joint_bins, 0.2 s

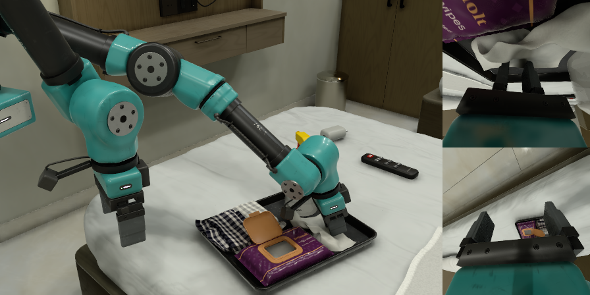R joints -21 60 111 -50 25 17, 573 0 734, 0 0 -100, -80 60 0, 94. L joints 16 95 30 -42 37 45, 839 424 526, 26 18 -95, -55 83 0, 26. Camera 999 -498 1170, -40 81 -44, 90 43 -2

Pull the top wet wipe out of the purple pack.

128 128 128 128 128 128 255 128 135 115 134 133 121 71
